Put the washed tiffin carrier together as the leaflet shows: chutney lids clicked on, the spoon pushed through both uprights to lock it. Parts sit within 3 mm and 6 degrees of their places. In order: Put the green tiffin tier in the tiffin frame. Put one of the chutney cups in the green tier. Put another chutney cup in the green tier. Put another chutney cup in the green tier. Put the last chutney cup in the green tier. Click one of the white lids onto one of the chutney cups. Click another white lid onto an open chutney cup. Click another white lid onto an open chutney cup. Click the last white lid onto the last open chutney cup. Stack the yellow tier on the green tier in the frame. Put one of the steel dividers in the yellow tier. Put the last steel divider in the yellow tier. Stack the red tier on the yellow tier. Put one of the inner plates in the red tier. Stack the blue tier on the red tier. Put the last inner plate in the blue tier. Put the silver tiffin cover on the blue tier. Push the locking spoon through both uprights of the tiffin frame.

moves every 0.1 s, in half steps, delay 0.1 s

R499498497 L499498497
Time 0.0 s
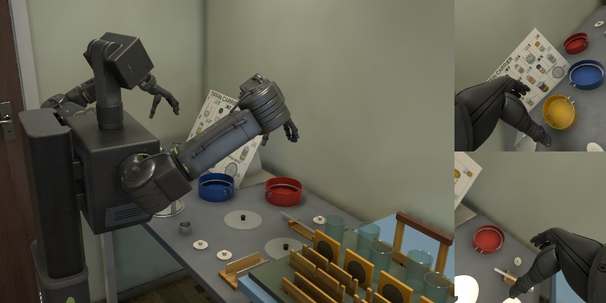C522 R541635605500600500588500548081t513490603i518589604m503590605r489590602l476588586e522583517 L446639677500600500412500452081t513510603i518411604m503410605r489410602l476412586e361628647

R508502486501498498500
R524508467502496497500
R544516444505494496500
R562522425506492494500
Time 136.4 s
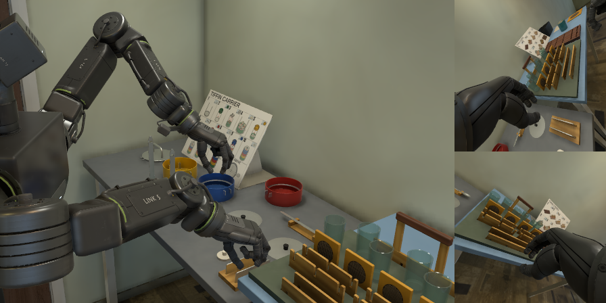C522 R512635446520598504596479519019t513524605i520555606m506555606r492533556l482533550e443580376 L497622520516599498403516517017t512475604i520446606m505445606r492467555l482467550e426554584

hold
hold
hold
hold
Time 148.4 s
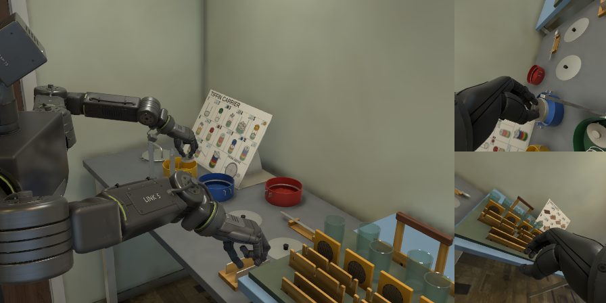C522 R512635446520598504596479519019t513524605i520555606m506555606r492533556l482533550e443580376 L468657627509595530401511495008t512471605i520452606m505450606r491466551l482466546e369609607

L390566490502494501500e410514452
L395574474500494500500e419522448
L399578467500494500500e421520445
L408580467500494500500e434528446
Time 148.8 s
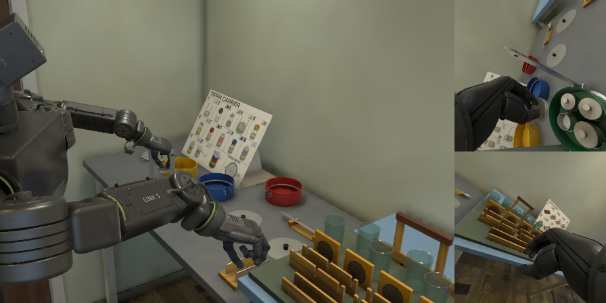C522 R512635446520598504596479519019t513524605i520555606m506555606r492533556l482533550e443580376 L449668626508595532401511491008t512471605i520452606m505450606r491466551l482466546e353611599

L438576487e464532466
L477564512499496502500
L521542535
L547520546t502494498
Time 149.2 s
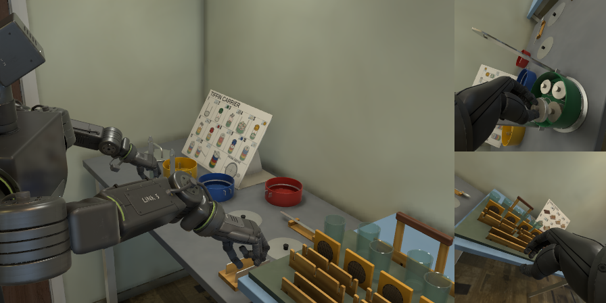C522 R512635446520598504596479519019t513524605i520555606m506555606r492533556l482533550e443580376 L439681625507595532401511489007t512471605i520452606m505450606r491466551l482466546e345616593

L556506544500500500500
L549498535
L529496521
L513494510
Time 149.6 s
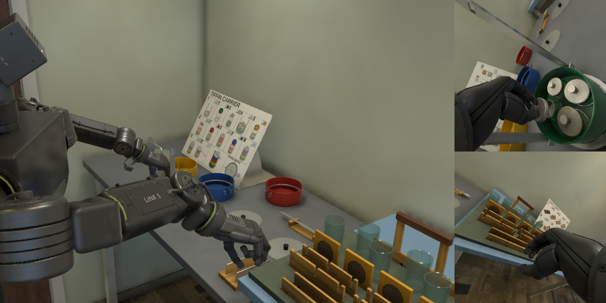C522 R512635446520598504596479519019t513524605i520555606m506555606r492533556l482533550e443580376 L449683632506595531401510488007t512471605i520452606m505450606r491466551l482466546e354617599

hold
hold
hold
L502508497498500508500
